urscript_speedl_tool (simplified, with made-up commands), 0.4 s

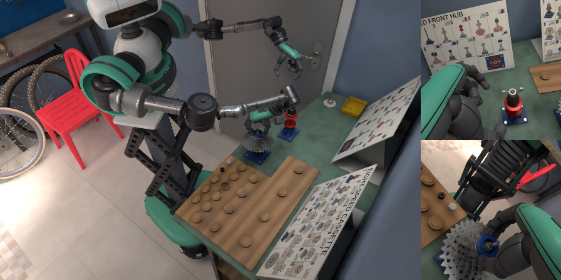R 104 846 787, -2 100 0, -94 -1 35, 33, tips 14 22 124, 24 69 126, 6 71 125, -10 43 56, -22 42 51. L 243 724 977, -19 90 -38, -89 1 46, 40, tips 15 -9 117, 15 -85 118, 6 -43 75, -9 -40 66, -21 -39 60. Base. Camera 995, -8 74 67, 99 10 0

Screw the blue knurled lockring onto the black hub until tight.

right: speedl(in_tool([-0.001, 0.000, 0.005, 0.00, 0.00, 0.05]), a=5)
right: rq_move(208)
right: set_thumb([0.003, 0.002, -0.001])
right: set_index([0.000, 0.000, 0.000])
right: set_middle([0.000, 0.000, 0.000])
right: set_ring([0.000, 0.000, 0.000])
right: set_little([0.000, 0.000, 0.000])
left: speedl(in_tool([0.000, 0.000, 0.000, 0.00, 0.00, 0.00]), a=5)
left: rq_move(148)
left: set_thumb([0.000, 0.000, 0.000])
left: set_index([0.000, 0.000, 0.000])
left: set_middle([0.000, 0.000, 0.000])
left: set_ring([0.000, 0.000, 0.000])
left: set_little([0.000, 0.000, 0.000])
set_base([0.000, 0.000, 0.000])
